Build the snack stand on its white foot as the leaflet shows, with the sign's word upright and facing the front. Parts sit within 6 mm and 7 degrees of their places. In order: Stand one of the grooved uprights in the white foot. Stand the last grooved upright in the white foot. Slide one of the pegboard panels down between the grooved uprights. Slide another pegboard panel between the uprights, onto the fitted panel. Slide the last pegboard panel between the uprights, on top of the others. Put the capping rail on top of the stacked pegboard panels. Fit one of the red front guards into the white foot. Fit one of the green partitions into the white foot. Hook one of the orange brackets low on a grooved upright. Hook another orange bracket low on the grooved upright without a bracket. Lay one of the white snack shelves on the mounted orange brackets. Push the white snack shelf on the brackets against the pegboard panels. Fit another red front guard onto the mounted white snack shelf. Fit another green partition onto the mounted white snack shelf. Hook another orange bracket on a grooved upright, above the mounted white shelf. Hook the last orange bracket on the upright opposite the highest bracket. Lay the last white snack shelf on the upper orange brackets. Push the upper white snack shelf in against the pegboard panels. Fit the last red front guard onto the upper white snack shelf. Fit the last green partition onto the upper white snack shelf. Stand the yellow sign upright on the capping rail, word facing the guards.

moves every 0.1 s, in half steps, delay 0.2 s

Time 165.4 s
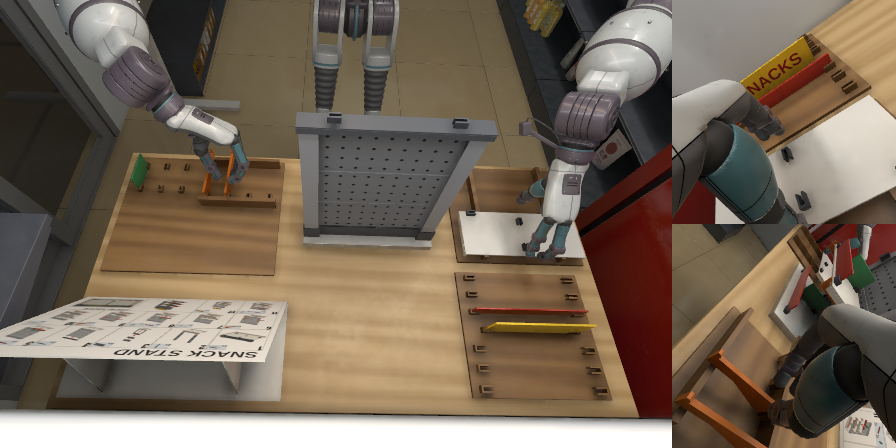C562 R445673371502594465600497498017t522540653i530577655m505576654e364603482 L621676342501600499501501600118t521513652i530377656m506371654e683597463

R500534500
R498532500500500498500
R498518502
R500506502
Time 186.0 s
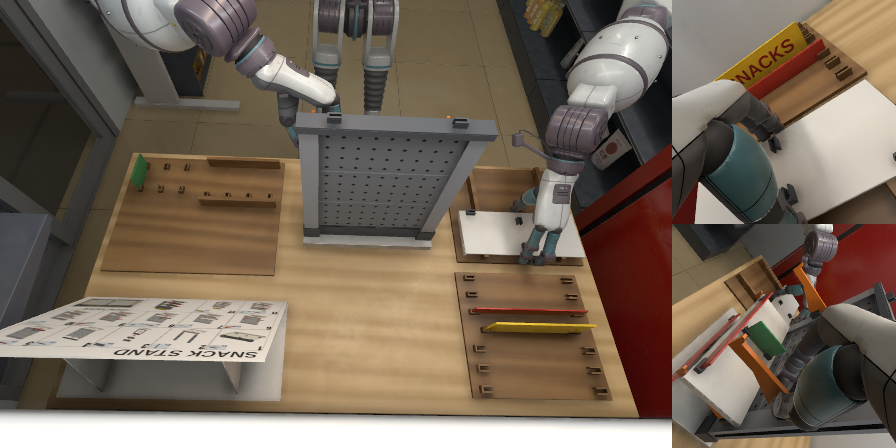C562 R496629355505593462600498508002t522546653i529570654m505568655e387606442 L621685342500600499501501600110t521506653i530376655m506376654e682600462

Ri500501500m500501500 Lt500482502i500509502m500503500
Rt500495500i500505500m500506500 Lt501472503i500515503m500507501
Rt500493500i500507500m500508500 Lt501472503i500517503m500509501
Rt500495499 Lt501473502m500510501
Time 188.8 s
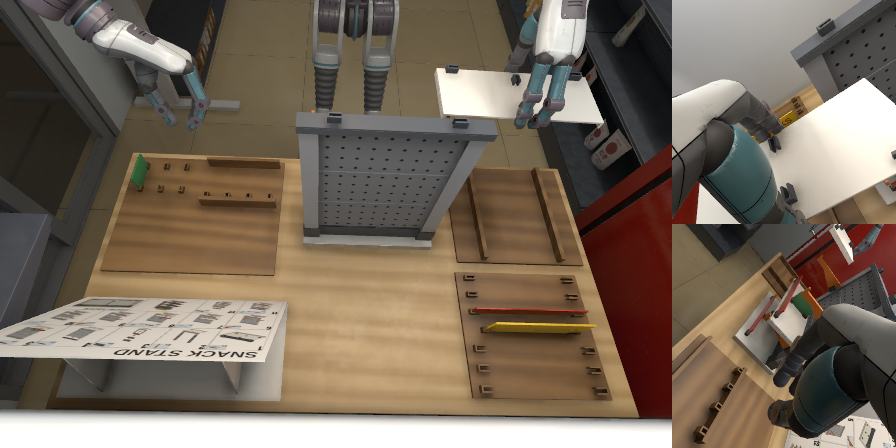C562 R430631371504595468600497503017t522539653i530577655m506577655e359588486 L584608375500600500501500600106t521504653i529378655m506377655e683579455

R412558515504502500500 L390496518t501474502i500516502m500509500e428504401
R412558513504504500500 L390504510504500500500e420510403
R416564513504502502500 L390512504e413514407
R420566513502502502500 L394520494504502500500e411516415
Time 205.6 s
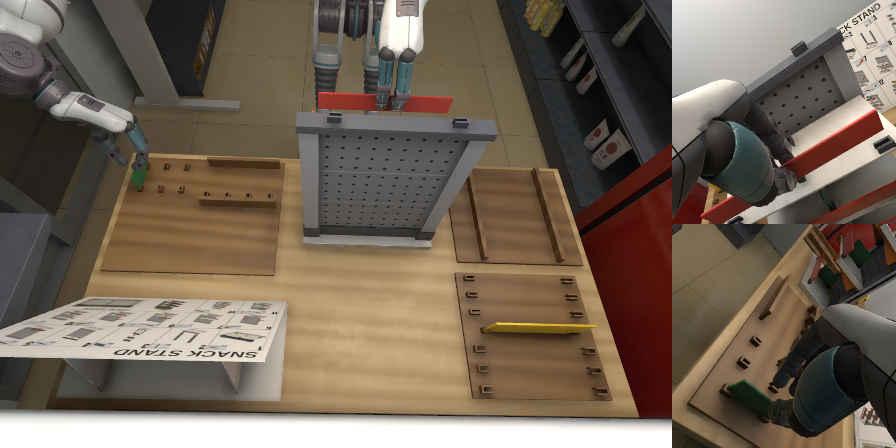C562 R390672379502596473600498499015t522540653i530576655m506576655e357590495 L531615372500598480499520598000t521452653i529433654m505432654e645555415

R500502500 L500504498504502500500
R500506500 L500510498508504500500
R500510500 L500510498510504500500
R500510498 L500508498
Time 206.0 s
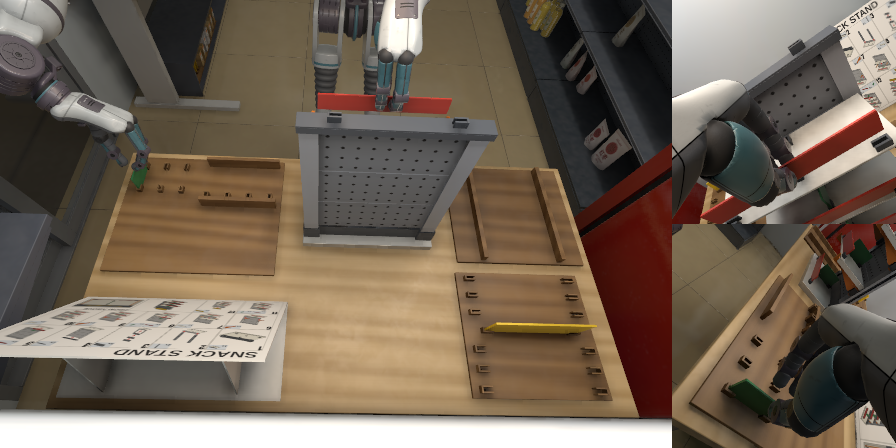C562 R390673378502596473600498499015t522540653i530576655m506576655e357590495 L531616372500599484501516599000t521452653i529433654m505432654e645556415

R500512500 L500508498504502500500
R500512500e500498496 L500510500
R500510500 L500508500
R500510500 L500508500
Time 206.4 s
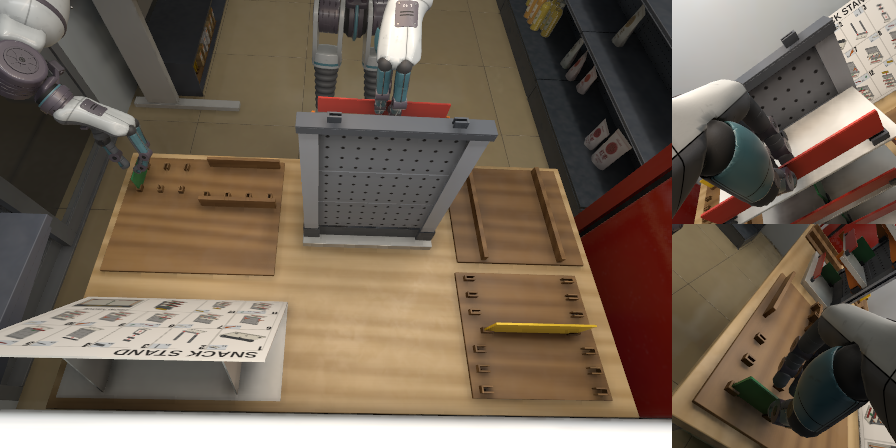C562 R389675378502596473600498499015t522540653i530576655m506576655e358591495 L531618372500599487502513599000t521452653i529433654m505432654e646557415

R500512500 L500508500
R500512500 L500510500
R500500500 L500500500
hold
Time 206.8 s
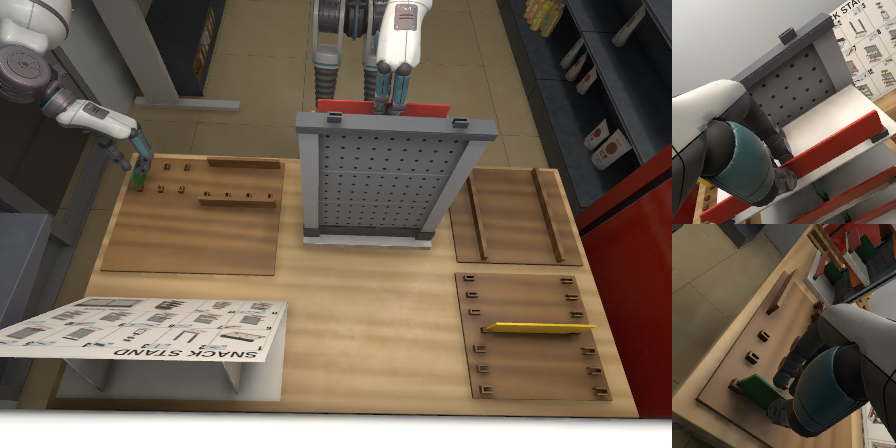C562 R389677378502596473600498499015t522540653i530576655m506576655e358592494 L531619372500599486502514599000t521452653i529433654m505433654e646558415

hold
hold
hold
hold
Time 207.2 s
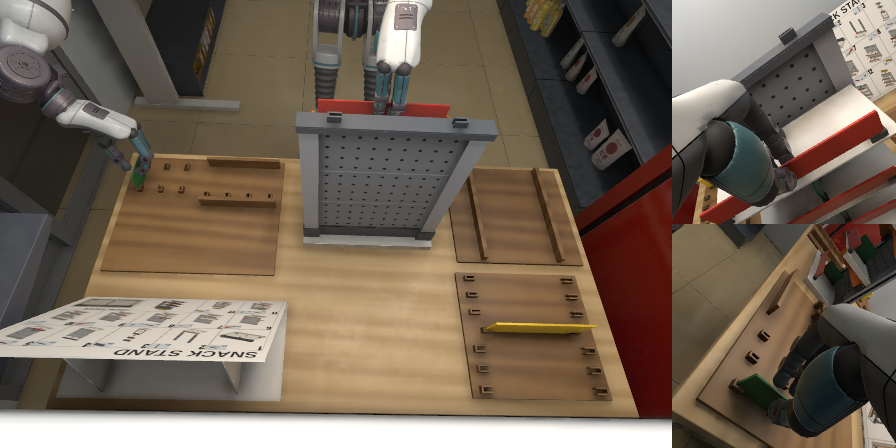C562 R389677378502596473600498499015t522540653i530576655m506576655e358591494 L531619372500599487502513599000t521452653i529433654m505433654e646558415

hold
R500502500 L500500498498500500500
R500504500 L500498498494500500500
R502506498 L500500498494500500500
R502506498 L500502500496500500500
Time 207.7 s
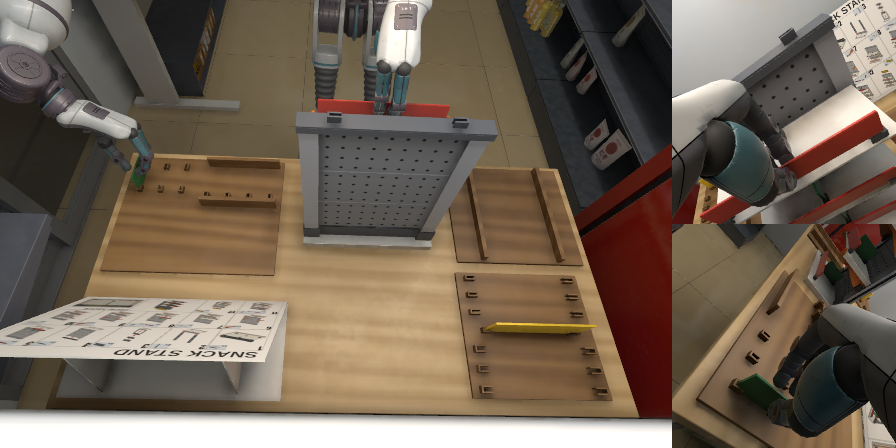C562 R389677378502596473600498499015t522540653i530576655m506576655e358592494 L531619371500599484502516599000t521452653i529433654m505433654e646558415

R500506500 L500506500
R500506500 L500508500
R500506500500498498500 L500508500
R500506500 L500508500
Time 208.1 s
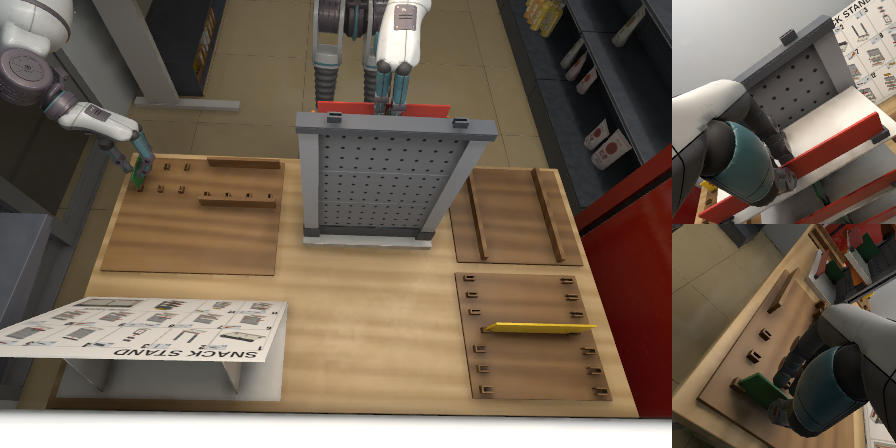C562 R390678378502596473600498499015t522540653i530576655m506576655e358592494 L531620371500599483502517599000t521452653i529433654m505433654e646559415

R500506500500500500500 L500508498t500482493m501505498
R500506500
R500506500 L500504500500496500500
L502502500500492500500
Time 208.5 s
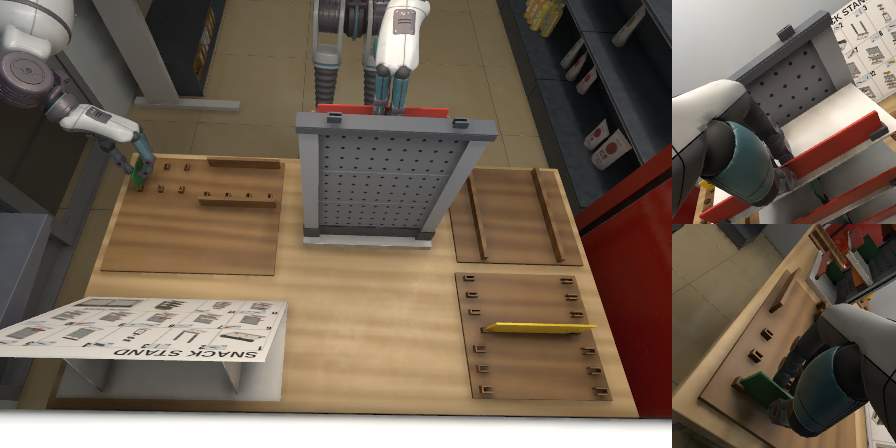C562 R390680378503596473600497500015t522540653i530576655m506576655e358593493 L531621371500599483502517599000t521452653i529433654m506432654e646560415

R500504500 L500504500500492500500
L500506500500494500500
hold
hold
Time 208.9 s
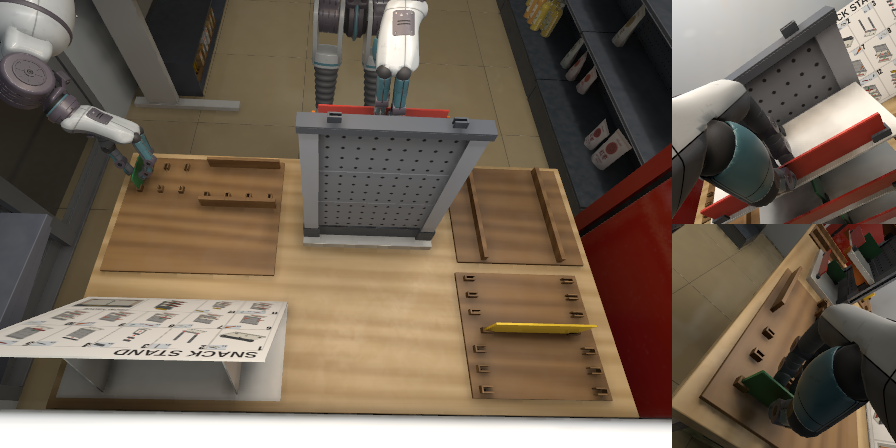C562 R390680378503596473600497500015t522540653i530576655m506576655e358594493 L531622371501599483497517599000t521451653i529433654m506432654e644560414

hold
L500500498
hold
hold
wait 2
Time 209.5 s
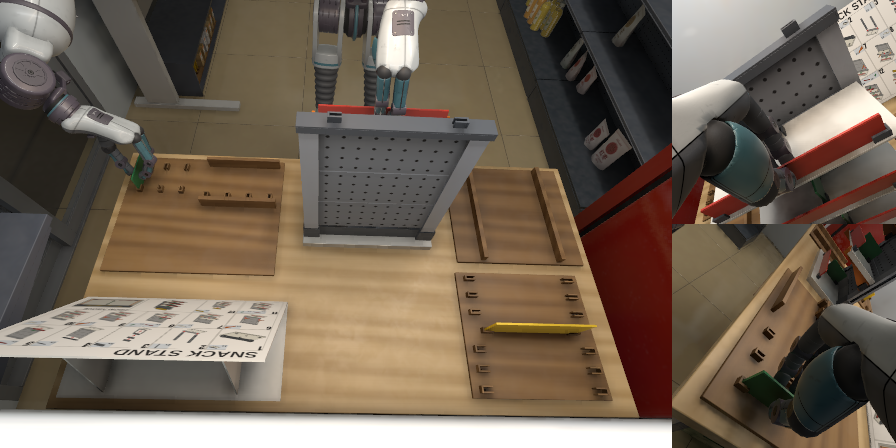C562 R390680378503596473600497500015t522540653i530576655m506576655e358594493 L531621371501599483497517599000t521452653i529433654m506432654e644560414

Rt500504500i500496500m500496500 L500502500t500490497i500505499m500503499
Rt500505500i500494500m500494500 Lt500499500i500501500m500501500
Rt500505500i500494500m500494500 Lt500501500i500499500m500499500
Rt500505500i500494500m500494500
Rt499505500i500494500m500494500 Lt500500499i500499499m500499499
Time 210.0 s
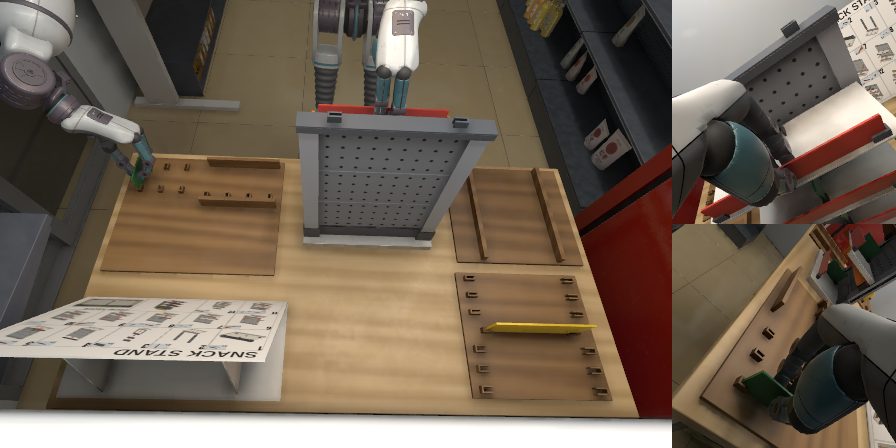C562 R390680378503596473600497500005t522545654i530570655m506570655e358594493 L531621371501599483497517599002t521453653i529432654m506431655e644560414

Rt499505500i500494500 Lt500501500i500499500m500499500
Rt500505498i500496498m500498498 Lt500504500i500495500m500495500
Rt501512495i500493496m501497497 Lt500506500i500494500m500495500
Rt502518493i499490495m501495497 Lt501505500i500495500
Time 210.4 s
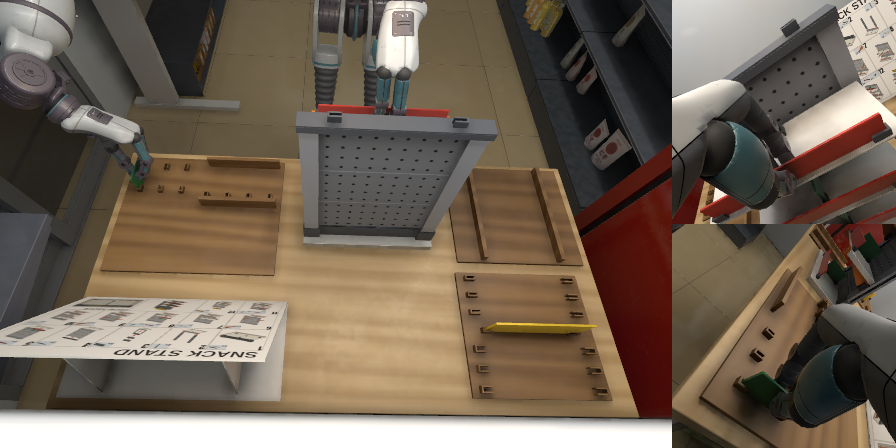C562 R390680378503596473600497500000t521546654i530567656m505567656e358594493 L531622371501599483497517599005t520455653i529430654m506429655e644560414

Rt502517494 Li500498501
R500490500m500494497 L500492500
R500474500i500489496 L500476500
R502452498 L502462500
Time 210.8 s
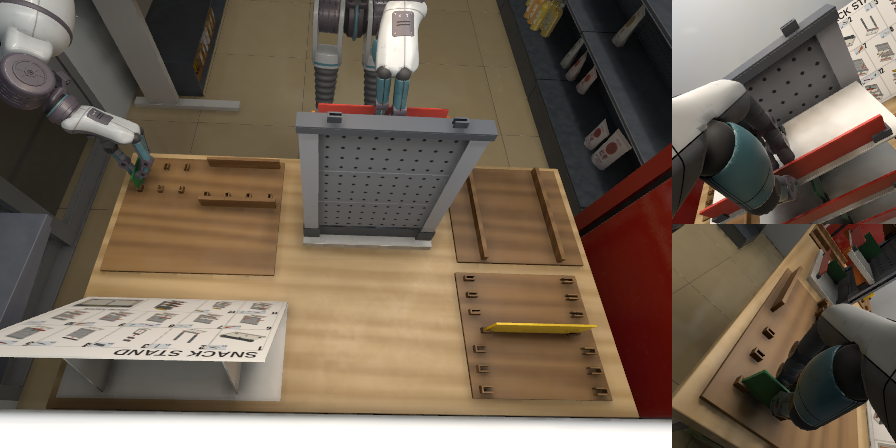C562 R390680378503596473600497500000t522548653i529567655m506567655e358593493 L531621371501599483497517599014t521459653i529425655m506425654e644560414

R508434498 L504454500
R524422494 L516450500500500498500e514468512
R548416489 L540448497e536466529
R568418489 L568454495e563478549
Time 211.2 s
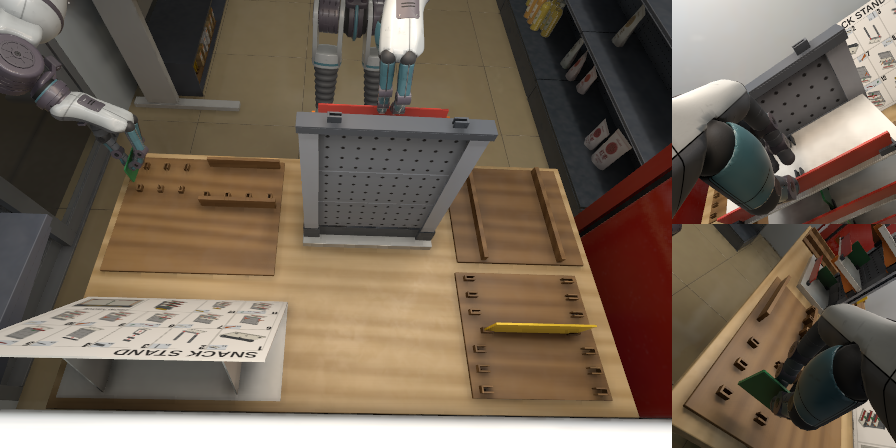C562 R393664377503596473600497500000t522548653i530567655m506567654e357589495 L533610371501599483497517599014t521459653i529425655m506425654e646555415

R582420489 L592462491e581490567
R588428493 L606476482e587500577
R590428495 L608484474e585506581
R590434497 L603498466e575516579
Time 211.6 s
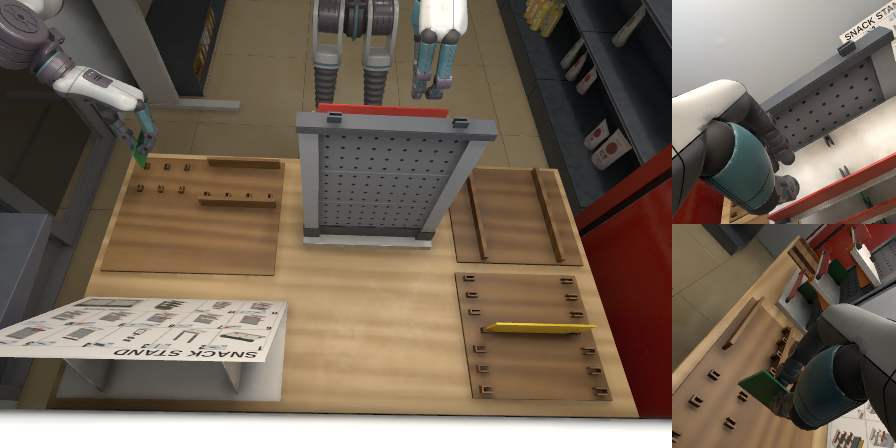C562 R411647375502596473600498500000t522548653i530567655m506567654e357586493 L553603368501599483497517599014t521459653i529425655m506425654e662552429

R588436499 L599508456e563520573
R588432501498498496500 L595514448e551518563
R590436503 L589526443e539522549
R592436503500500498500 L583532435e529524538
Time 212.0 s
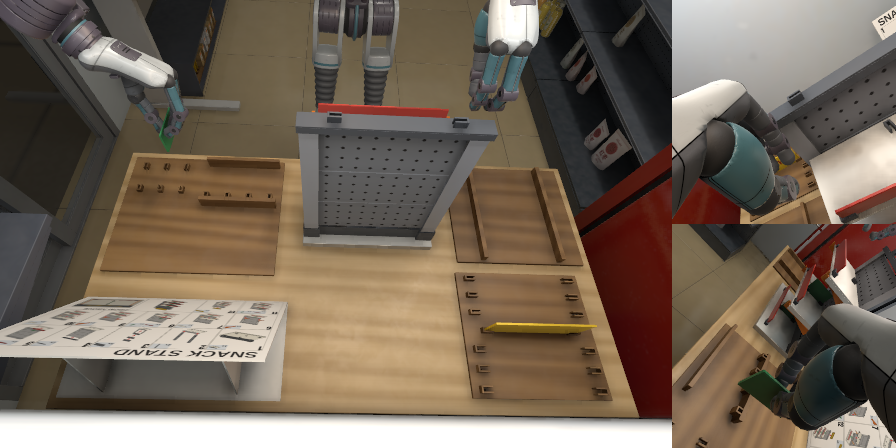C562 R431633375503596473600497500000t522548653i530567655m506567654e358587488 L574605359501599484497516599014t521460653i529425655m506425654e676555444

R592432503 L575534427e518520526
R590436505 L567544423500500500500e508520510
R590436503 L557550419e500520498
R592438503 L551552417500502500500e494520488
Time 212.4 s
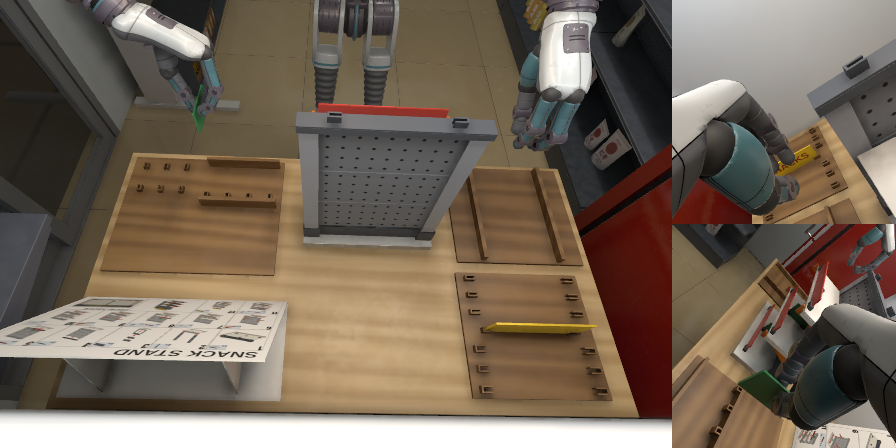C562 R448621376503596473600497500000t522548653i530567655m506567654e361589479 L589612346501599484497516599014t521460653i529425655m506425654e680560449

R594438502 L545554415e488518480
R596444502 L541560415e482520472
R596440498498500498500 L537560413498502500500e477520468
R600448496 L533562413e473522462
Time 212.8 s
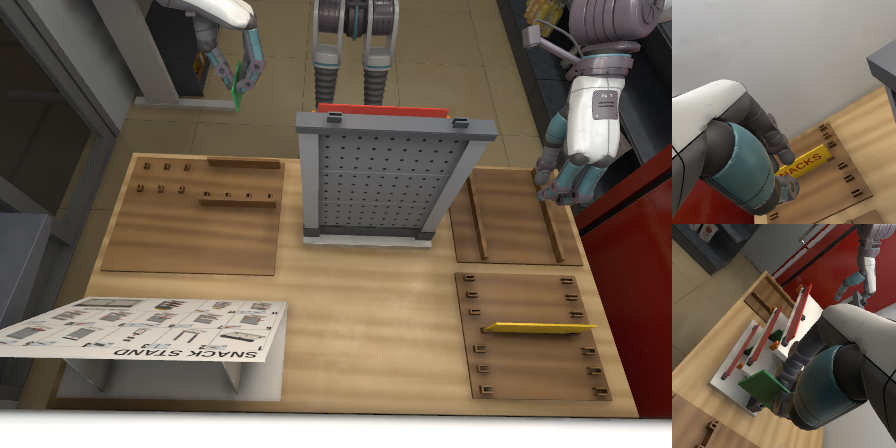C562 R468607376503596473600497500000t522548653i530567655m506567654e368591464 L599624328501599486499514599014t521460653i529425655m506425654e677564445

R602456492 L529566416500502500500e469526458
R604460488498498498500 L529568416e465528457
R606466484 L529570418e461528457
R606482478 L527574422498500500500
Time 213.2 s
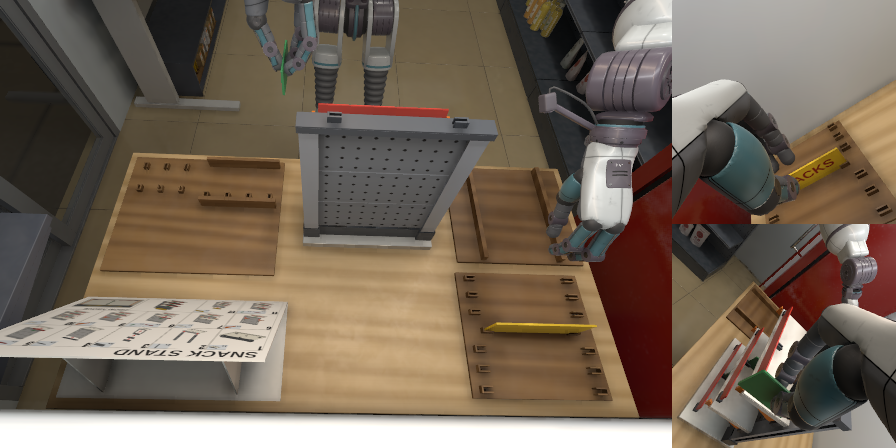C562 R491597375504596472600496500000t522548653i530567655m506567654e379591445 L607638310501599487500513599014t521460653i529425655m506425654e670569437

R606496468 L525576424500502500500
R601516460500500498500e573510433 L523580430
R593534455e569516445 L521584440
R579548453498500498500e561524457 L515578458
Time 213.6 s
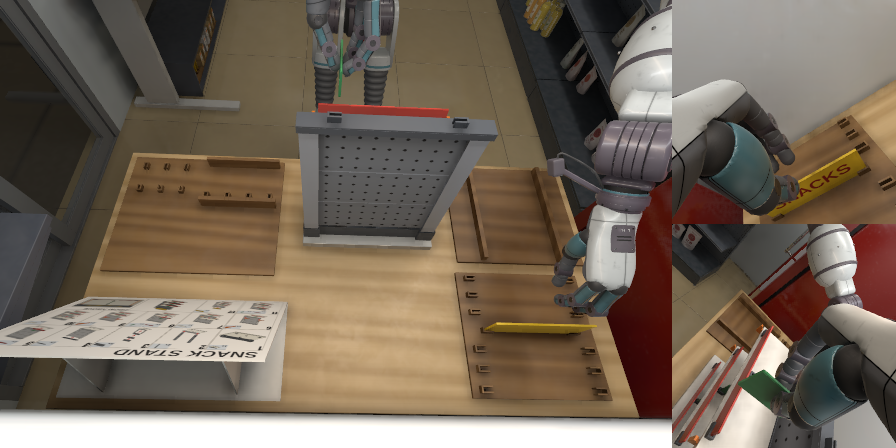C562 R514596368504596472600496501000t522548653i530567655m506567654e396592427 L614654293501599488501512599014t521460653i529425655m506425654e661576427

R561558457 L506562480
R538554469 L498538494
R518542484 L496514500
R504530494
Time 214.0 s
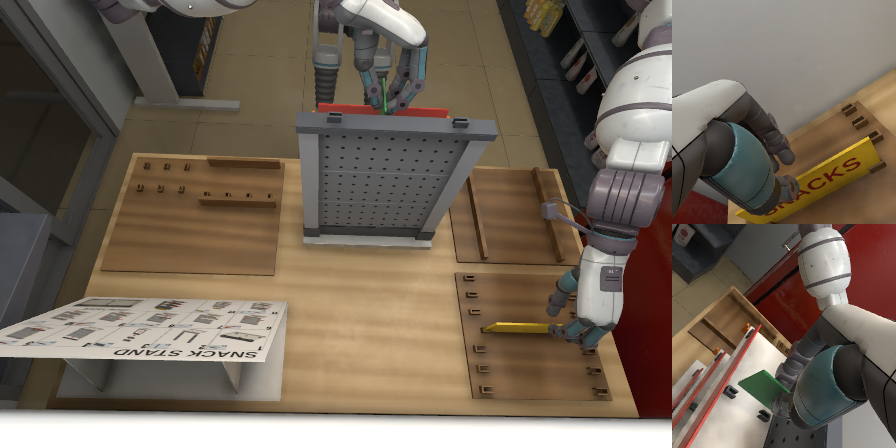C562 R528607359504596472600496501000t522548653i530567655m506567654e408597420 L617668288501599487501513599014t521460653i529425655m506425654e655583423

L496502502
R498506500
hold
hold
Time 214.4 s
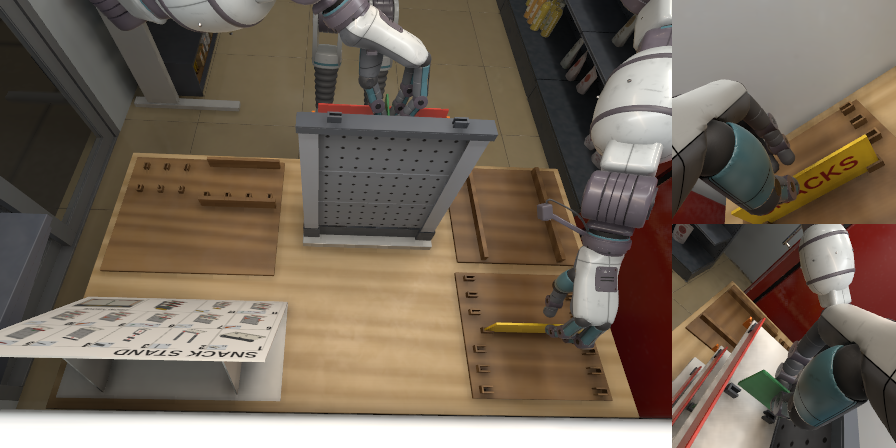C562 R528611359505596472600495501000t522548653i530567655m506567654e408599420 L616668288502599487501513599014t521460653i529425655m506425654e655583423

hold
Rt503516494m501495498
R500504500498500500500 L500502500500500502500
R502508500 L502506500
R502512500498498502500 L502510500
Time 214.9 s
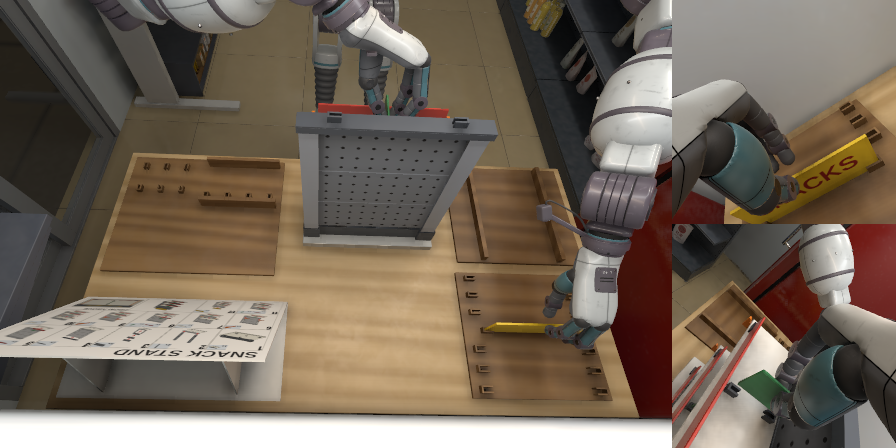C562 R528611358505596471600495501000t522548653i530567655m506567655e408599421 L616668288501599487501513599014t521460653i529425655m506425654e655583423

R502510500496498502500 L502510498498500500500
R502508500 L502510498
R500508500 L500510500
R500506500 L498510500500500502500
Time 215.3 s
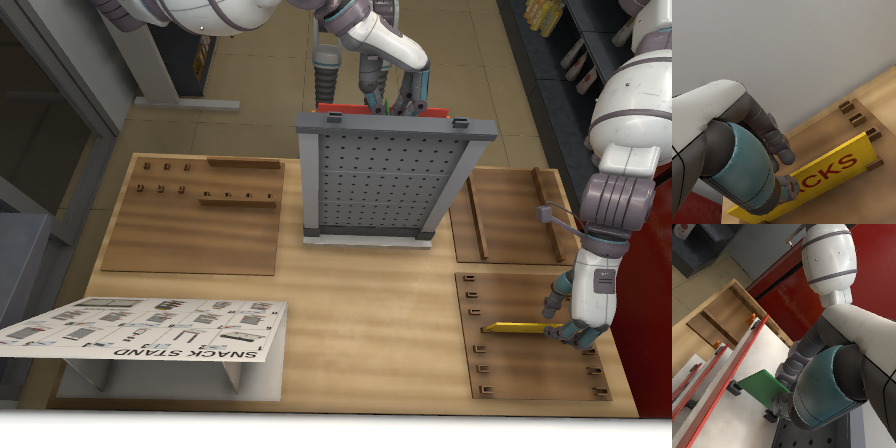C562 R529613358504595469600496502000t522548653i530567655m506567655e408600421 L616670287501599486501514599014t521460653i529425655m506425654e655585423

R500506500 L500512500
R500506500 L500512500e496500498
R500506500 L500512500e496498496
R500506500 L500510500
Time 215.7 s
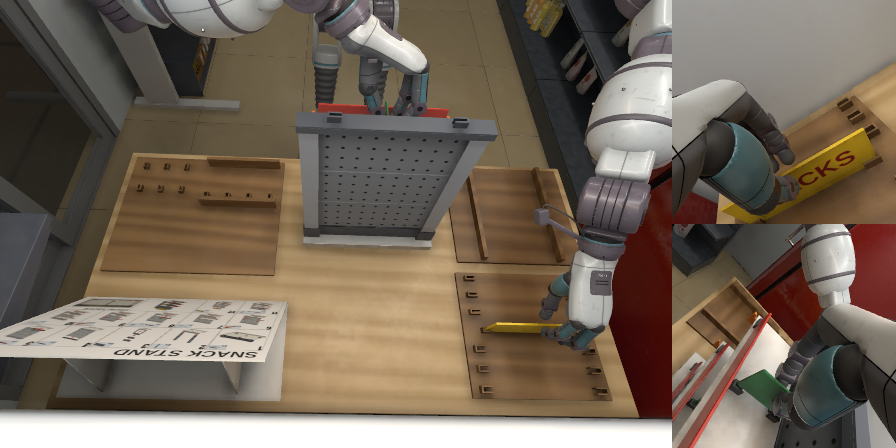C562 R529614358504595469600496502000t522548653i530567655m506567655e408601421 L616672287500599486501514599014t521460653i529425655m506425654e654586422

R500510500 L500514502
R500508498 L500510500
R502508498 L500506498
R502508498
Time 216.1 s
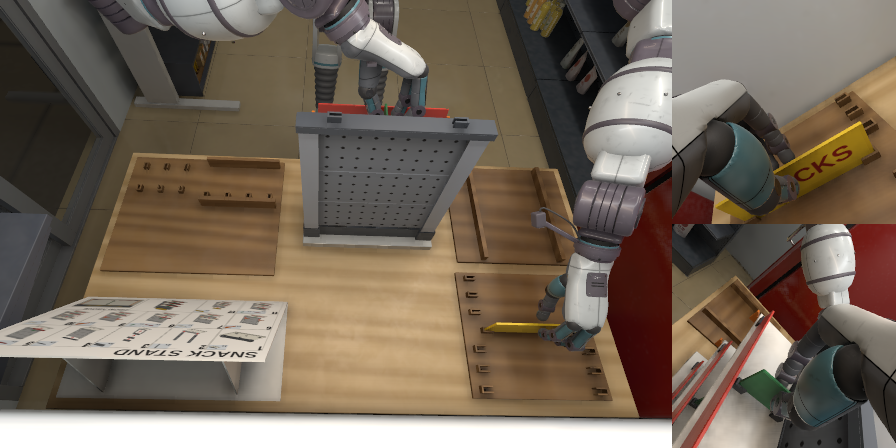C562 R529616358504595469600496502000t522548653i530567655m506567655e408602422 L616675287500599486501514599014t521460653i529425655m506425654e653586422

R502506498
hold
hold
L500502500
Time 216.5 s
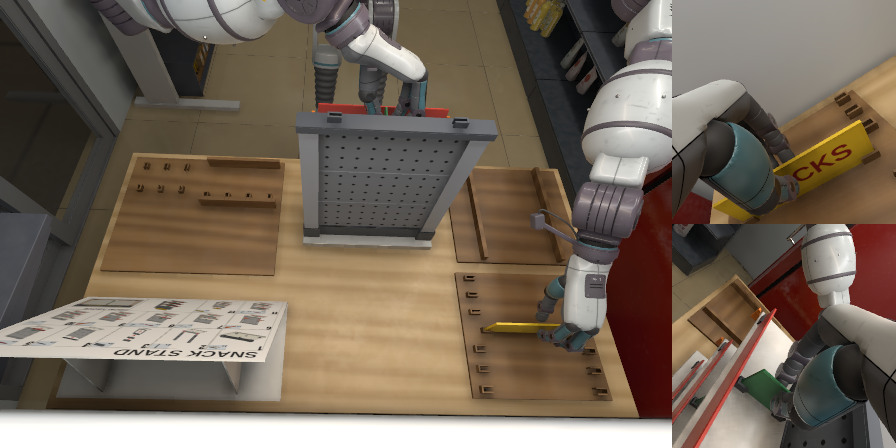C562 R529617358504595469600496502000t522548653i530567655m506567655e408602422 L616675287500599486501514599014t521460653i529425655m506425654e653587422

hold
hold
Rt502509498i499494498m500497499 Lt500498500i501504500m500503500
Rt500501500i500499500m500499500 Lt500496500i501506500m500505500
Rt500499500i500501500m500501500 Li500506500
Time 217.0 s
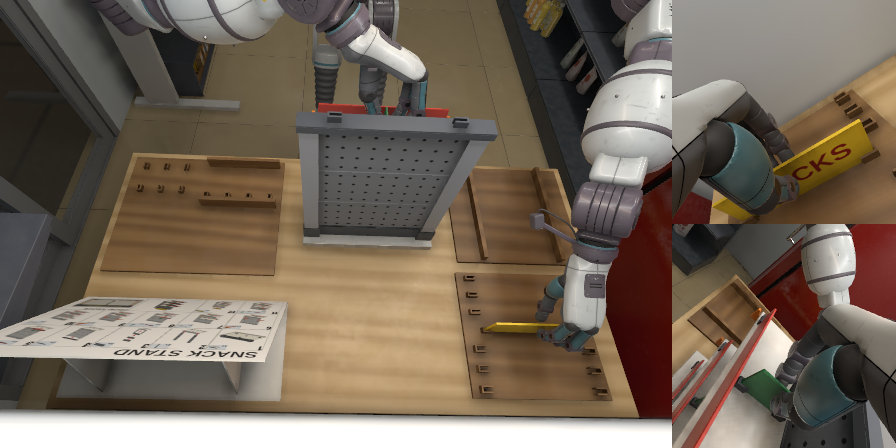C562 R529617358504595469600496502000t522548653i530567655m506567655e408602422 L616675287500599486501514599014t521460653i529425655m506425654e653587422

Lt500496501i500506500m500505500
Rt500500499i500501500m500501500 Lt500497501i500506500m500505500
Rt500499500i500501500m500502500 Lt500496500m500505500
Rt500496500i500505500m500505500 Lt500497499i500503499m500500499
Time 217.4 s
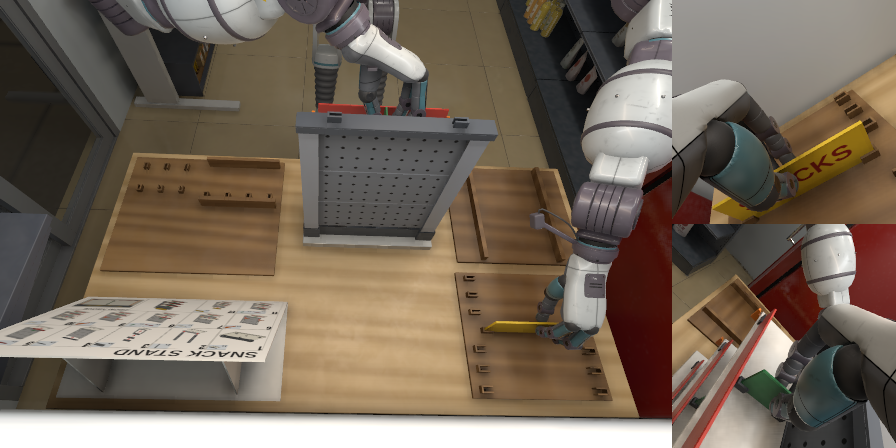C562 R529617358504595469600496502002t522546653i530568655m506569655e408602422 L616675287500599486501514599004t521455653i530432655m506431654e653587422

Rt500493500i500508500m500507500 Lt501489496i499507497m500501498
Ri500506500 Lt502483494i499511495m501503498
Rt500498500m500503500 Lt502481493i499513495m501505498
Lm500506498
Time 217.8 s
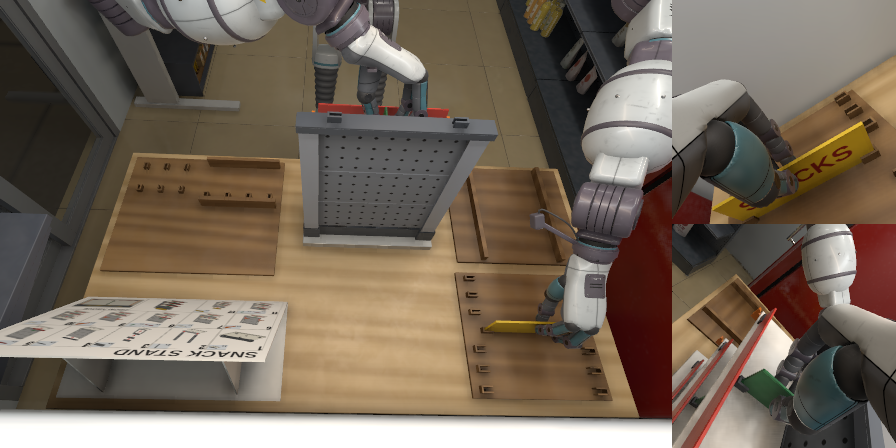C562 R529617358504595469600496502013t522541653i530574655m506574655e408602422 L616675287500599486501514599000t521454653i530434655m506433654e653587422

Li499513495m500505498
R498492500i499500500 L500492500
R500478500 L500474500
R500462500 L500454502
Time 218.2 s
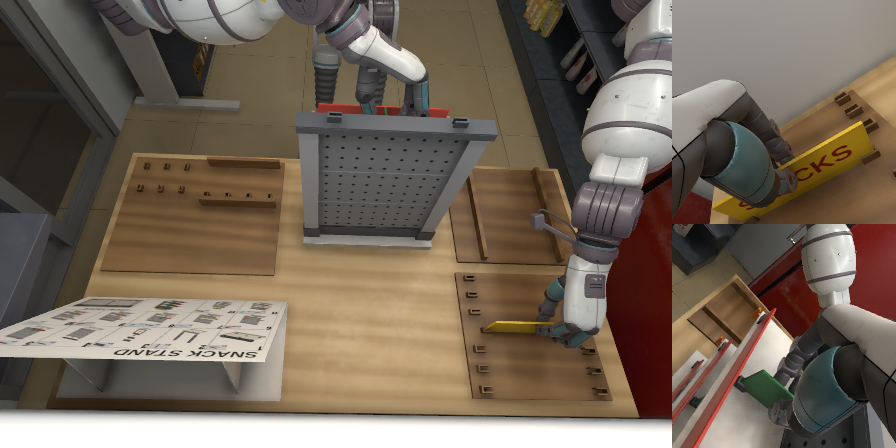C562 R529617358504595469600496502015t522540653i530576655m506576655e408602422 L616675287500599486501514599000t521453653i529434655m506434654e653587422

R500456502 L498438504
R492454504 L490424508e516460508
R478452508 L476410514e518452510
R454452513 L464402523e520452512
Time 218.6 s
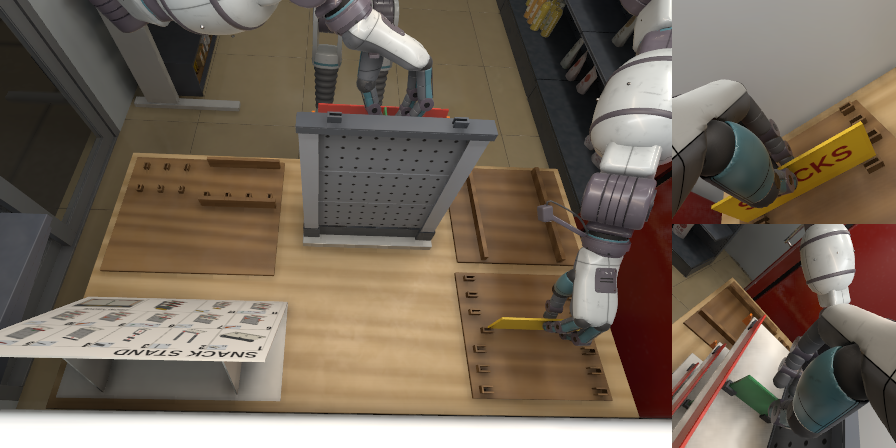C562 R529609358504595469600496502015t522540653i529576655m506576655e408598420 L616665288500599486501514599000t521453653i529434655m506433654e657581424

R428462519 L456406531e518458512
R412474523 L451408533e514460510
R404492526 L449406533502500500500e510458508
R402512526 L449410535e508460506
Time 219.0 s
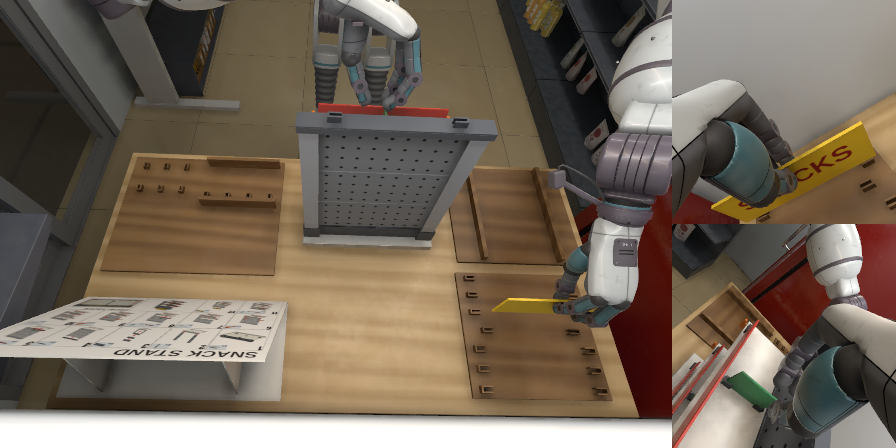C562 R515599362504595469600496502015t522540653i529576655m506576655e398594426 L606642294500599485501515599000t521453653i529434655m506433654e661571427

R404526526 L449412535e504460504
R406530526 L449412535504500500500e500460502
R408534527 L447410537e498460500
R409538533 L445414537e494460496
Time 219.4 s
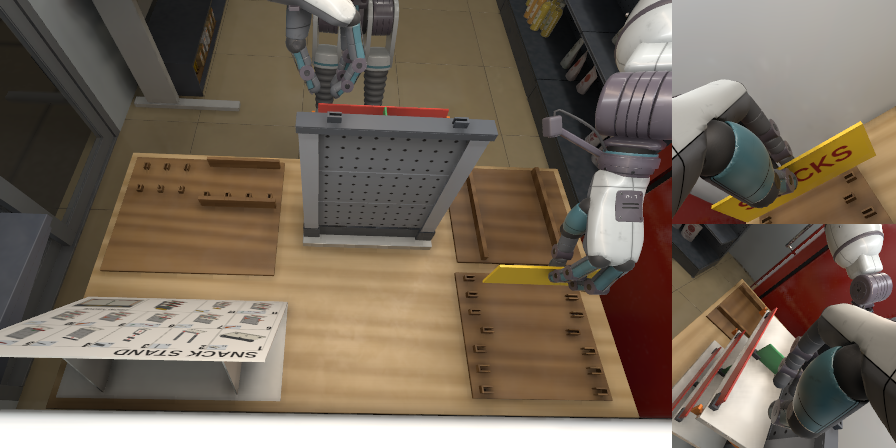C562 R497603367505595469600496502015t522540653i529576655m506576655e383595442 L597626300500599486500514599000t521453653i529434655m506433654e662563428

R409538535 L445414537e492460496
R413528535 L445410537e488458494
R419524539 L445414539504500500500e486458492
R431518537 L443418539e482460490
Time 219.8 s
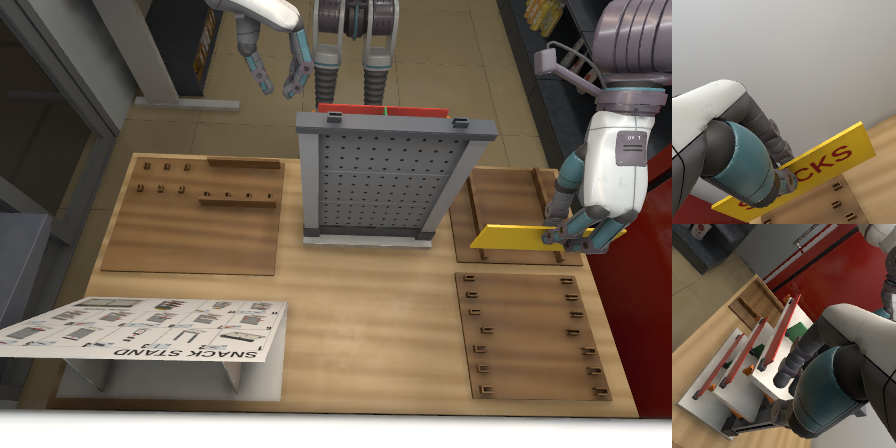C562 R477610374505595469600496502015t522540653i529576655m506576655e370593461 L585607308500599487500513599000t521453653i529434655m506433654e661554428

R448510529 L441418537e478458488
R470502516 L439418539e476456488
R488504506 L437428541504500500500e474458486
L435428543
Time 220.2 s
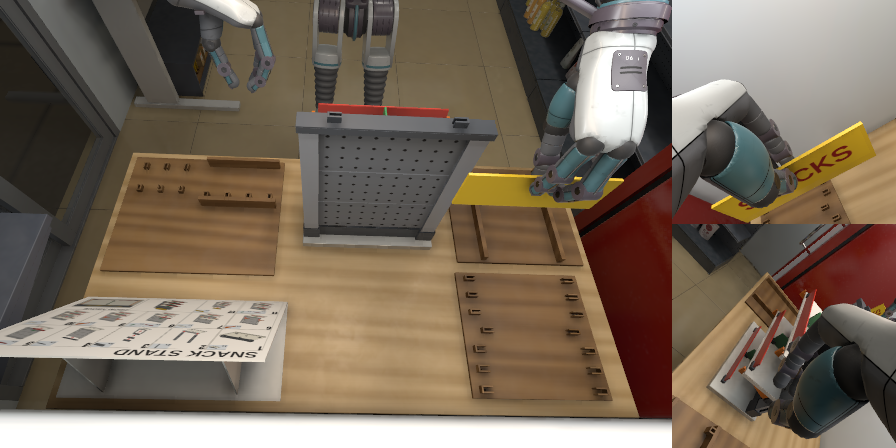C562 R463613381505595468600496502015t522540653i529576655m506576655e363589475 L573588317499599488500512599000t521453653i529434655m506433654e658545426

L429432545
L425442549
L419452553502500500500e460460483
L417468555e456462481
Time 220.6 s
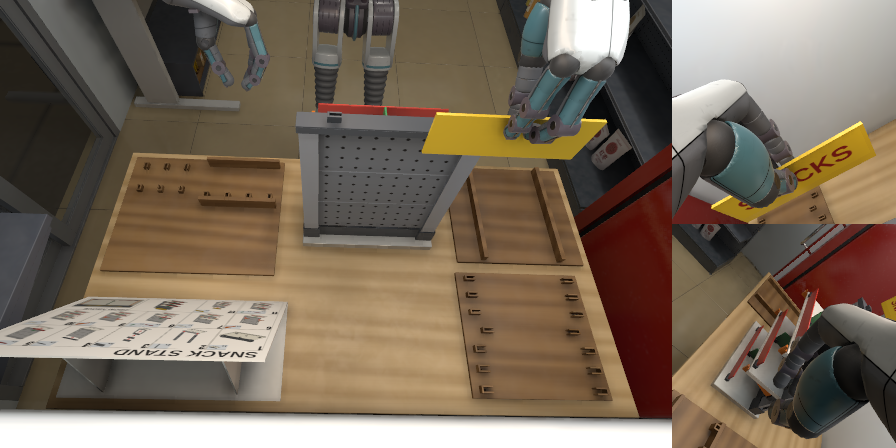C562 R463613381504595469600496502015t522540653i529576655m506576655e363589475 L558574326499599489500511599000t521453653i529434655m506433654e651537423

L415488555e456472479
L421514551i500514494m500504498e458486475
L435528541502500500500
L456540527
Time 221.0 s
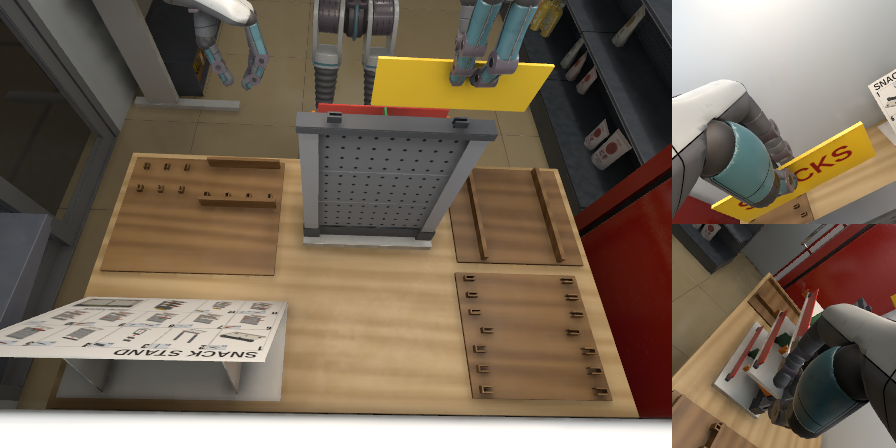C562 R463613382504595469600496502015t522540653i529576655m506576655e363589475 L537569340499599489500511599000t521453653i529435655m506433654e642531419

L478538514
L494528504
hold
hold
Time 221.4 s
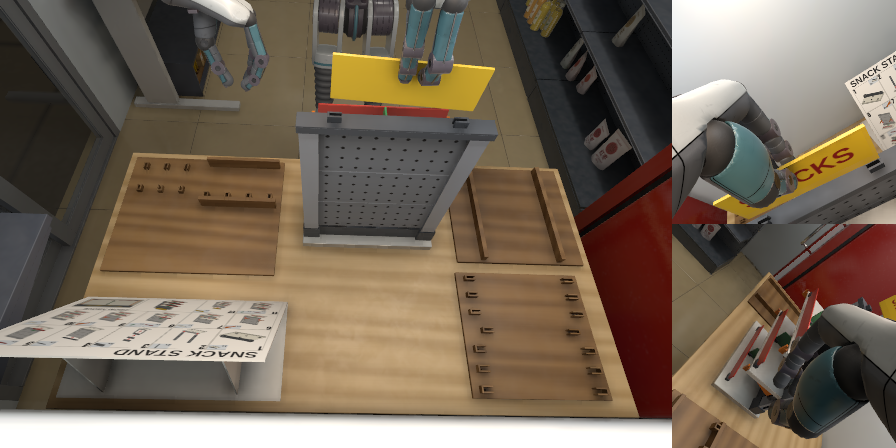C562 R462613381504595469600496502015t522540653i529576655m506576655e363589475 L531576343500599490500510599000t521453653i530435655m506433654e639534416

L500500500
hold
R500500500
hold
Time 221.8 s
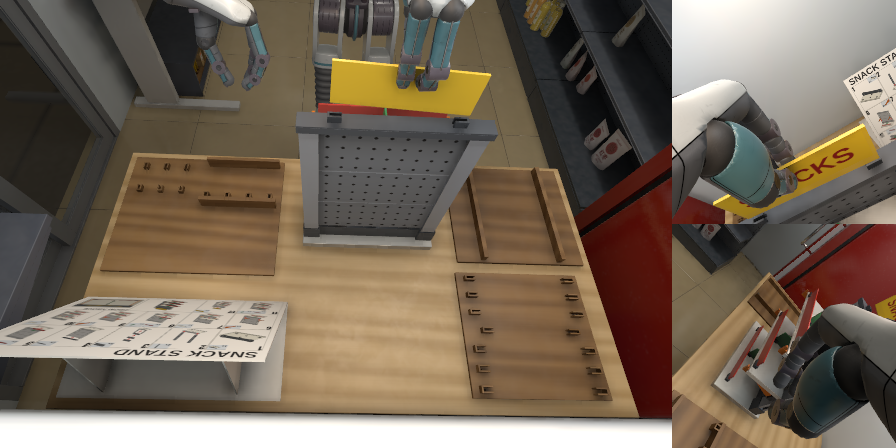C562 R463613381504595469600496502015t522540653i529576655m506576655e363589475 L531577343499600490500510600000t521453653i530435655m506433654e639534416

L500504500498496498500
L500508500496492498500
L498510498496494498500
L498510498498496498500
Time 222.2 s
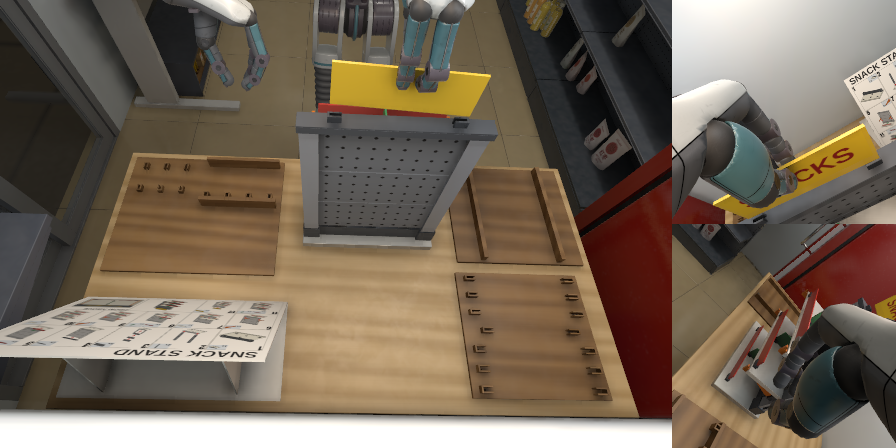C562 R463613381504595469600496502015t522540653i529576655m506576655e363589475 L531578343500599489498511599000t521453653i530435655m506433654e638534415

L500510498
L500510500
L502510500
L500510498502500500500
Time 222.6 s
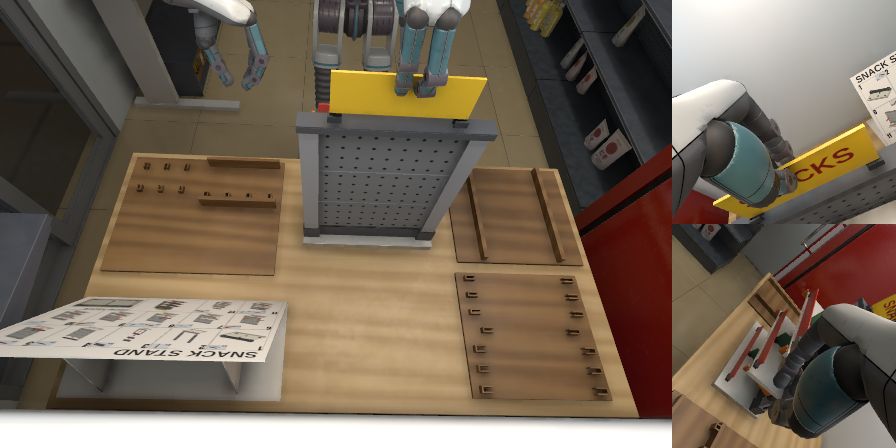C562 R463613381504595469600496502015t522540653i529576655m506576655e363589475 L531580343501599488495512599000t521453653i530435655m506433654e638535415

L500508494504500500500e496496500
L500508492506500500500
L500506492506500500500
L500510494506500500500
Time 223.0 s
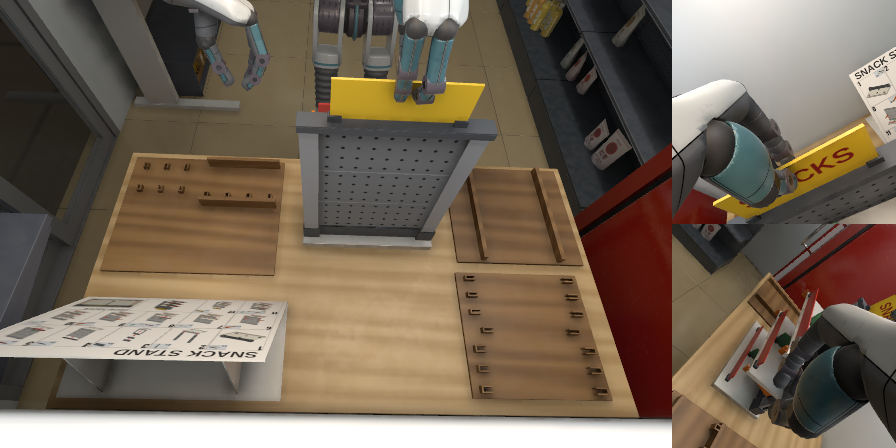C562 R463613381504595469600496502015t522540653i529576655m506576655e363589475 L531582342502599490495510599000t521453653i530435655m506433654e637535415

R500500500 L500504494504500500500
hold
L500500500
hold
